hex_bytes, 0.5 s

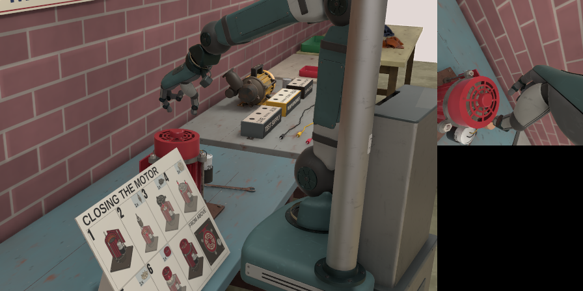R -86 415 1407, 13 92 37, -96 1 29, 32, tips 15 14 125, 15 79 125, 7 44 74. Base. Camera 720, 1 34 94, 100 -2 0

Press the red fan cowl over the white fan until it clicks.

7335F97189D9A44A89AA1800800800800800800800800800800800800
